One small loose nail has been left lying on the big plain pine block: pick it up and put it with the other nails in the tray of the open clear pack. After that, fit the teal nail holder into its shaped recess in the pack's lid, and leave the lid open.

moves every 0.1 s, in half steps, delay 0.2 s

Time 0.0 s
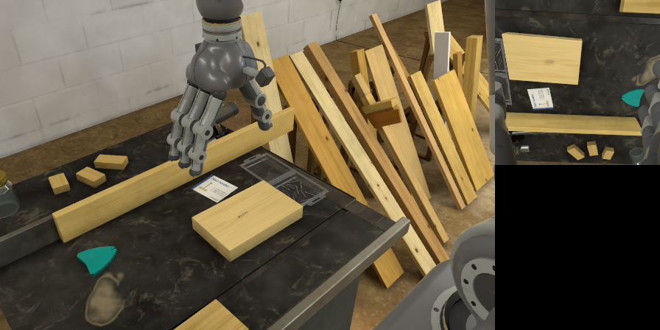C533 R492597418500600500426500433152t500408676i530590678m500590678r470590678e553488352

hold
Ri500503499r500503499
Ri500513494r500513494
Ri500520490r500520490
Ri500528483r500528483
Ri500521485r500521485
Ri500511491r500511491
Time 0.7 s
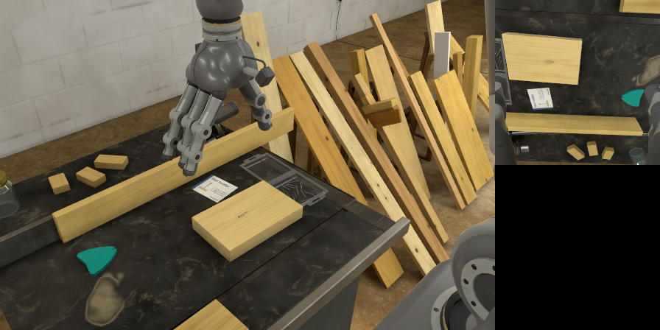C533 R492597418500600500426500433152t500408676i530606671m500590678r470606671e553488352

Ri500505496r500505496
hold
Rt500501500i500507494m500499500r500507494
R500504502500502500500t500509500m500491500
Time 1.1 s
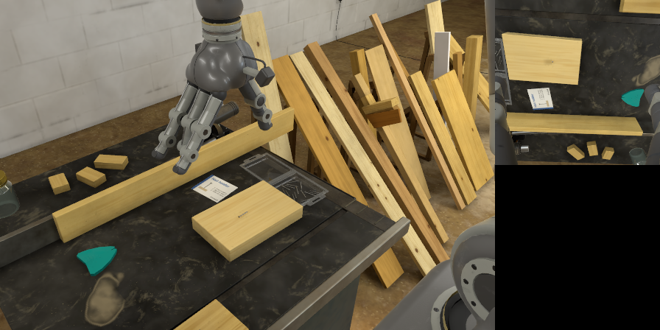C533 R492597418500600500426500433152t500407676i530619662m500590678r470619662e553488352

R502510504500508500500t500512500m500488500
R504518510500514500500t500511499m500489499
R503526514500520500500t500509499m500490499
R503532516500524500500t500507500m500489500
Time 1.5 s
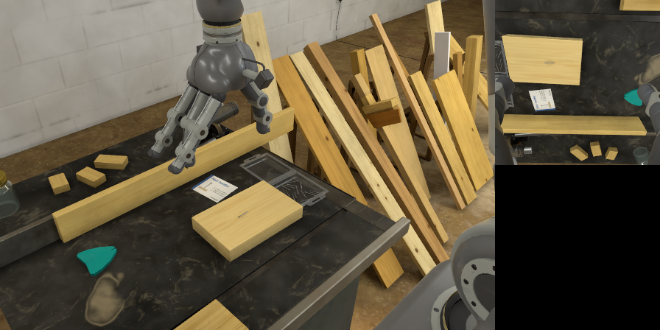C533 R492598419500600500423500436139t500417677i530625657m500579679r470625657e553488352

R505536518500528500500t500507500m500488500
R507540520500530500500t500507500m500488500
R505540520502530500500t500507500m500488500
R505540520502530500500t500508500m500488500
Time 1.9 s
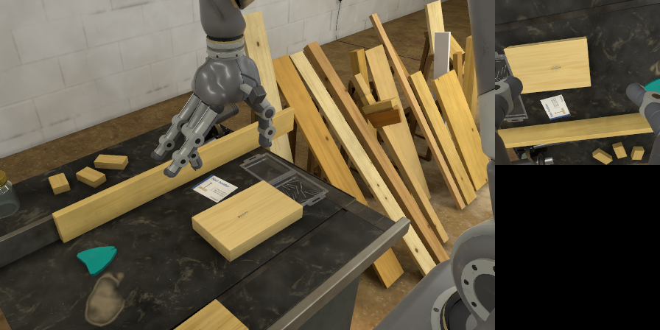C533 R493606423500600500412500452117t500426676i530625657m500566678r470625657e551490357

R503538518500530502500t500508499m500488500
R505538518500530502500t500509499m500488497
R507538520500530500500t500509500m500488492
R505538518500528500500t500509500m500487486
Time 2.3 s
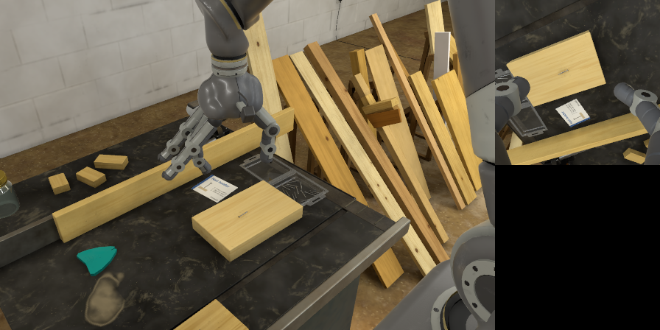C533 R494614427500600500403500474094t500435676i530625657m500551678r470625657e547493362

R503536520502528500500t500510500m500488485
R505536518502528500500t500510500m500496493
R505536518500528500500t500510497m500497496
R505536518500526500500t500512490
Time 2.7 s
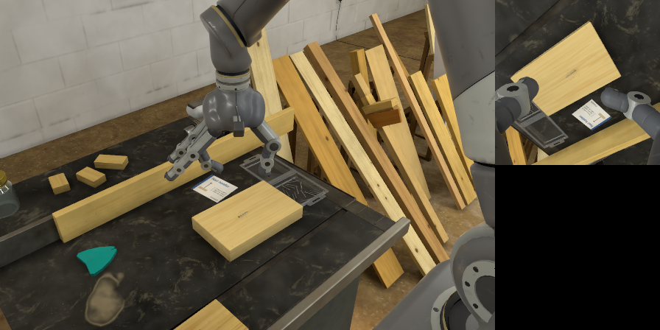C533 R495624432500600500400500499065t500446676i530625657m500534662r470625657e543497368

R503536516502526500500t500512486m500498498
R503534516502526500500t500512485
R505532516500526500500t500508496i500499501m500494498r500499501
R505532518500524502500t500507502i500496503m500484494r500496503
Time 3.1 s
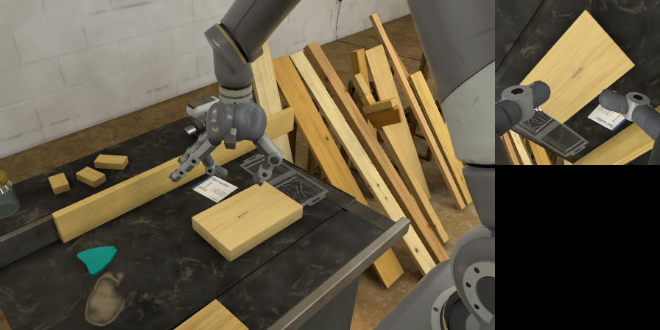C533 R496631435501600500401501517050t500460665i530625657m500533660r470625657e540500372

R505534516500524502500t500497503i500500499m500501501r500500499
R505532514500524500500t500499496i500501498m500506502r500501498
R503530514502524500500t500499496m500508503
R503530514502524500500t500501497i500502499m500504501r500502499
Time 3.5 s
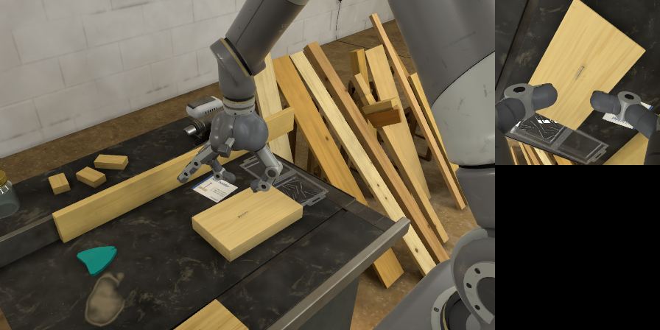C533 R497638439500600499407500536037t500465663i530622659m500526658r470622659e537504376

R503530512500522500500t500501498i500500501r500500501
R503530512500520500500i500500501m500501500r500500501
R504528510500520500500
R502524508502518500500
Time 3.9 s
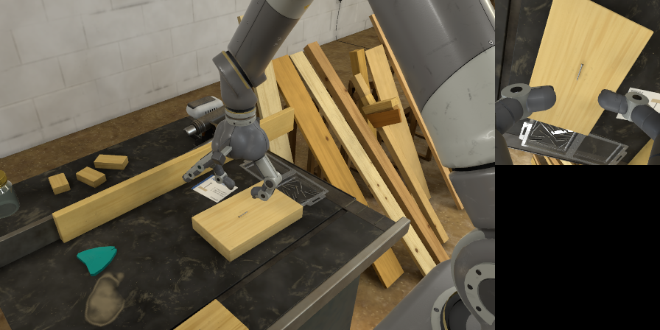C533 R498645442500600499415500552043t500466658i530625657m500532660r470625657e534508380

R500520506502514500500
R502518504500512500500
R502516504500510500500i500502498r500502498
R500512504500508500500
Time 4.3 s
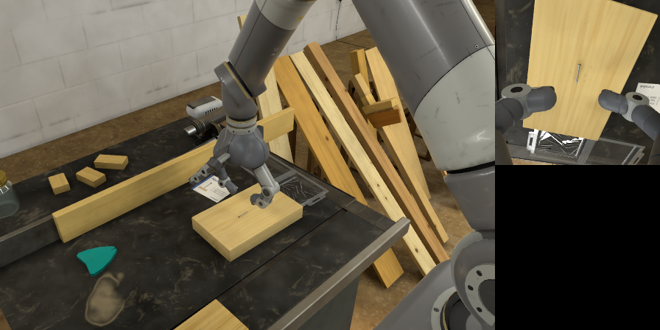C533 R498650444500600500422500562043t500466658i530623658m500532660r470623658e532511382

R500508500500506500500
R500506498500506500500
R500506500
R500504500500502500500
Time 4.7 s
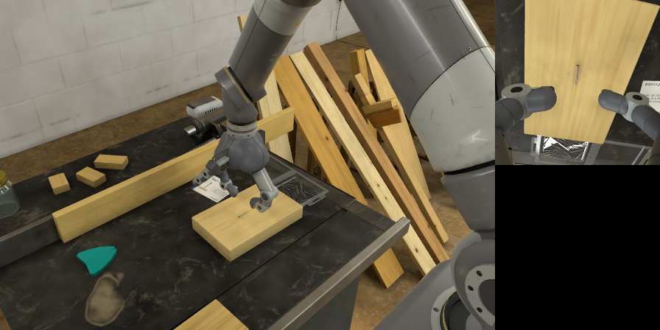C533 R498653444501600500426501567043t500466658i530623659m500532660r470623659e530513384

hold
hold
R500502500t500502500i500502498m500499500r500502498
R502510500t500510500m500491500
R502518500500502500500t500513500m500488500
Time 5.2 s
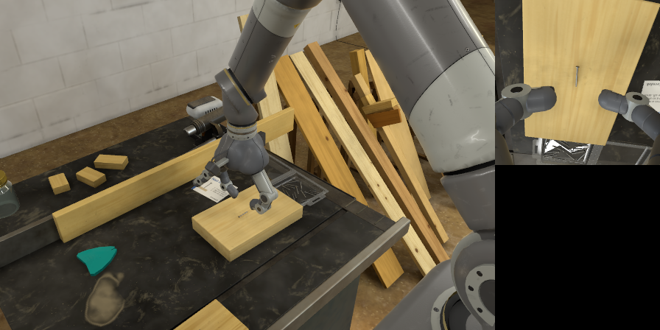C533 R498653444500600500427501568043t500466658i530623659m500532660r470623659e530513384

R500522502t500511500m500488500
R500520502t500500499i500502498m500497498r500502498
R502520500t500505497i500499500m500489494r500499500
R502516500t500500501i500503497m500497500r500503497
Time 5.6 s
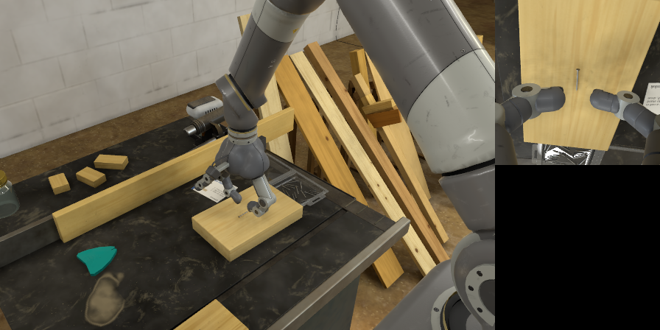C533 R498657445501600500428501569022t500477658i530622659m500522660r470622659e529515385

R500514500t500502501m500499502
R498512502t500500501m500500502
R500512500t500508496i500501499m500488494r500502499
R500508500t500502500i500504496m500501501r500504496
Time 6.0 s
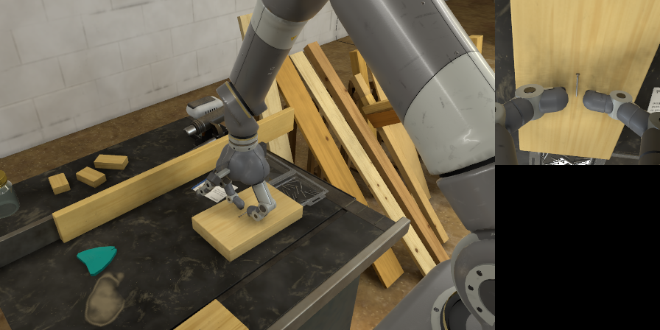C533 R498661445501600500428501569015t500478658i530620661m500516659r470620661e528517387

Ri500505496
Ri500503497r500503497
R500504500t500498502i500505496
Rt500498502i500502498m500504502
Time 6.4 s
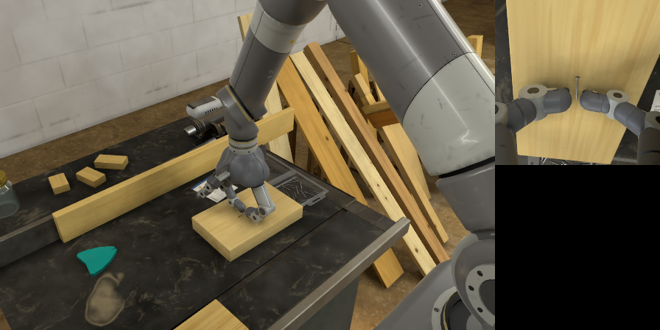C533 R498662445501600500428501569009t500482656i530621661m500514658r470623658e528518388

Rt500503502m500498502
Rt500504501m500497501
Rm500496501
Rt500504500m500496500
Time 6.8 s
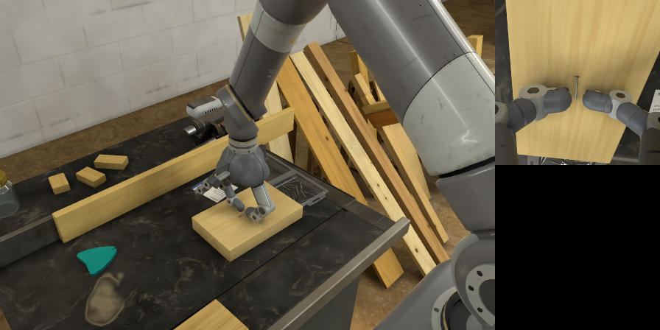C533 R498662445500600500428500569010t500482657i530624657m500515659r470624657e528518388

Rt500503501m500496501
Rt500503501m500496501
Rt500503501m500496501
Rt500504501
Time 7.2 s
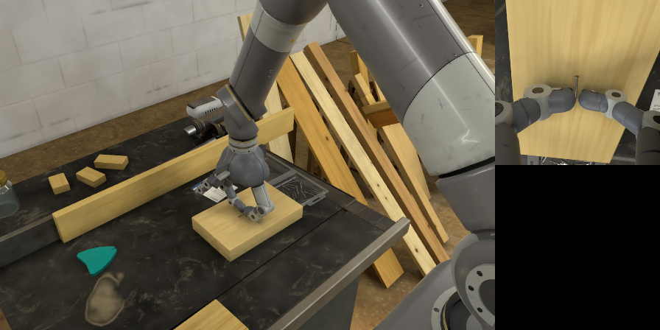C533 R498662445500600500428500569001t500486657i530624657m500511659r470624657e528518388

Rt500499500m500500501
Rt500501499i500498502m500496498r500498502
R500508498500502500500t500504498i500493506m500492496r500494505
R500506498t500505497m500491495r500493506
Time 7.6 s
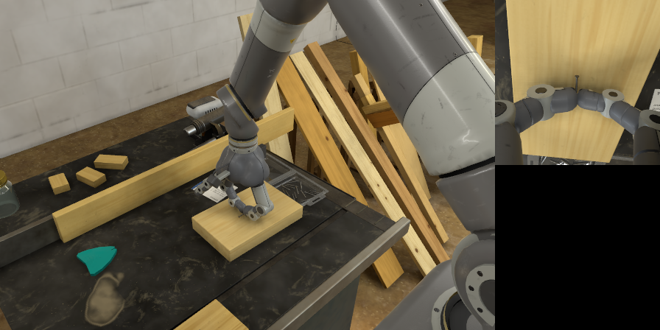C533 R498662445500600500428500569000t500488657i530624657m500508660r470624657e528518388

Ri500492506r500492506
Ri500492506r500492506
Ri500492506r500492506
Ri500492505r500492505
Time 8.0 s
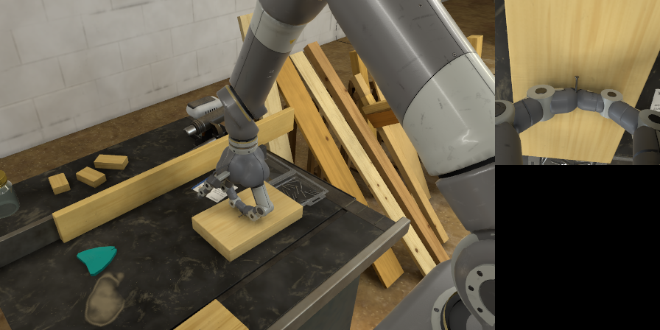C533 R498662445500600500428500570000t500489656i530616664m500507658r470616664e528518388

Ri500492505r500492505
Ri500492505r500492505
R500498500i500492505r500492505
R500492500i500493504r500492504
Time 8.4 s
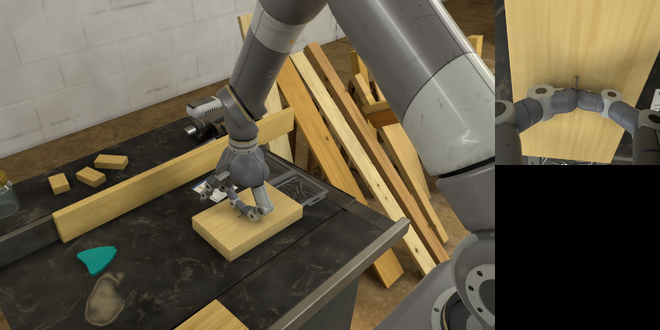C533 R498662445500600500428500570000t500489656i530606670m500507658r470607670e528518388

R500486500i500496502r500494503
R500482498t500502499m500496498r500496502
R500480498t500501500i500502499m500498499r500502499
R500478500i500506496r500507496
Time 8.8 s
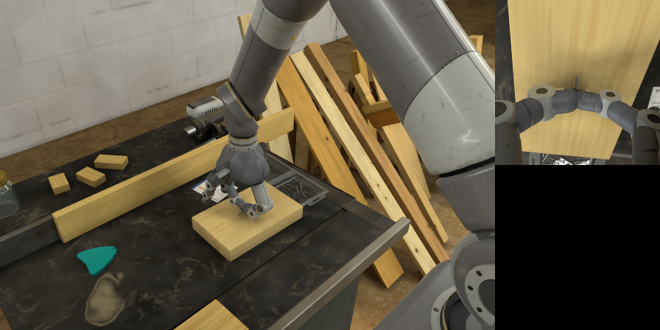C533 R498660445500600500428500570000t500489656i530599675m500506658r470598675e528517387

R500478502i500508495r500509495
R500482500i500507495r500508495
R500490500
Ri500504498r500504498
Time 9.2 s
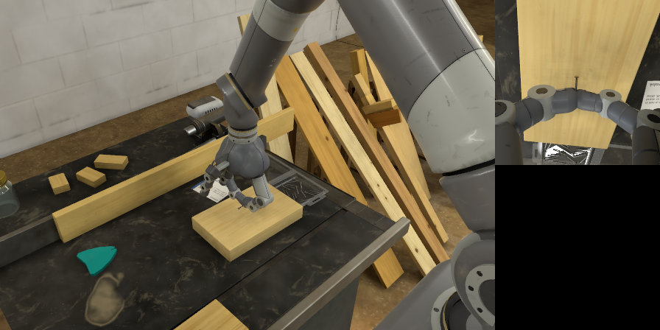C533 R498655445500600500428500570000t500489656i530605671m500506658r470604671e529514385

hold
hold
R513500513500500502500
R529502527502502502500
R546502544504504504500
